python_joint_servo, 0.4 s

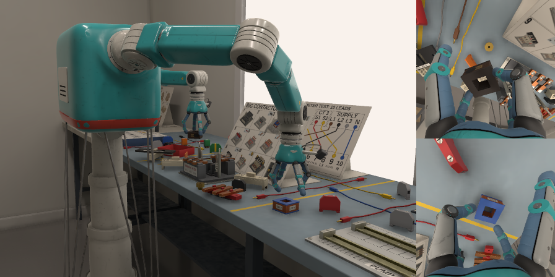R joints 65 75 -94 99 86 -56 -125, 416 -420 66, 0 0 -100, -96 29 0, 48, tips 0 -31 123, 96 0 109, 0 30 123, -90 0 114. L joints 61 51 -64 109 -105 89 53, 419 204 150, 1 0 -100, 97 -26 1, 54, tips 0 24 123, 76 0 122, 0 -43 123, -76 0 122. Torso joints 542. Base. Camera -297 -1329 381, 44 88 -15, 89 -45 0
right.servo_j([1.127, 1.313, -1.637, 1.721, 1.504, -0.973, -2.190])
right.gripper.move(0.048)
right.move_thumb(0.000, -0.031, 0.123)
right.move_index(0.096, 0.000, 0.109)
right.move_middle(0.000, 0.030, 0.123)
right.move_ring(-0.090, 0.000, 0.114)
left.servo_j([1.061, 0.890, -1.121, 1.909, -1.825, 1.551, 0.929])
left.gripper.move(0.054)
left.move_thumb(0.000, 0.024, 0.123)
left.move_index(0.076, 0.000, 0.122)
left.move_middle(0.000, -0.043, 0.123)
left.move_ring(-0.076, 0.000, 0.122)
torso.move(0.542)
base.move(0.000, 0.000, 0.000)

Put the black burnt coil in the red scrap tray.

right.servo_j([1.127, 1.313, -1.638, 1.721, 1.504, -0.972, -2.189])
right.move_ring(-0.094, 0.000, 0.110)
left.servo_j([0.967, 1.125, -1.131, 1.847, -1.791, 1.402, 0.165])
left.gripper.move(0.039)
left.move_thumb(0.000, 0.012, 0.117)
left.move_index(0.076, 0.000, 0.121)
left.move_middle(0.000, -0.022, 0.119)
left.move_ring(-0.076, 0.000, 0.121)
